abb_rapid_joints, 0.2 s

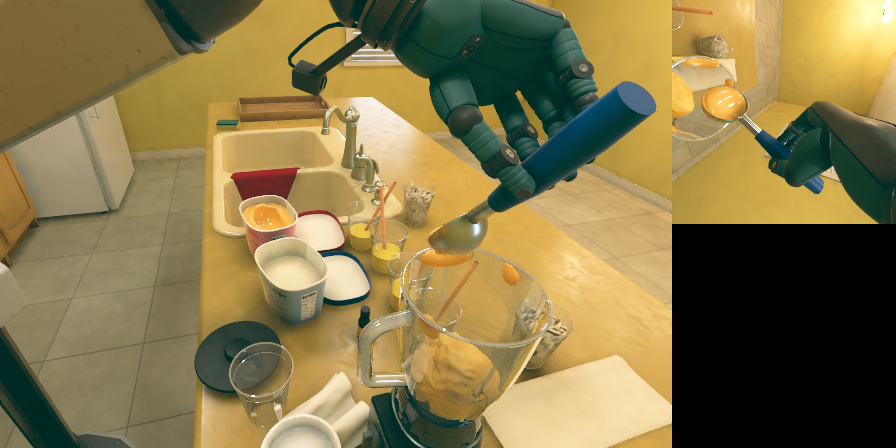R joints -28 115 265 -15 -58 -51, 826 337 1377, 67 -41 -62, 49 87 -4, 17, tips 16 28 123, 22 60 122, 5 59 123, -12 56 119, -27 57 107. Torso joints 701. Camera 818 62 1480, -40 74 -54, 87 49 3
MoveAbsJ [-27.9,115.2,264.6,-14.8,-57.9,-50.7], vmax, fine, tool0;
g_MoveTo 16.9;
Set_thumb [15.9,27.5,122.7];
Set_index [21.6,59.5,122.2];
Set_middle [4.7,59.2,122.7];
Set_ring [-12.0,56.2,119.3];
Set_little [-27.3,56.8,107.5];
Set_torso [701.0];

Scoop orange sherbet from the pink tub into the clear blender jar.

MoveAbsJ [-30.9,114.3,244.1,-24.7,-53.4,-49.7], vmax, fine, tool0;
g_MoveTo 1.6;
Set_thumb [18.3,63.0,106.6];
Set_index [20.6,44.0,117.2];
Set_middle [4.9,53.4,119.7];
Set_ring [-11.3,48.9,116.4];
Set_little [-27.4,56.9,107.3];
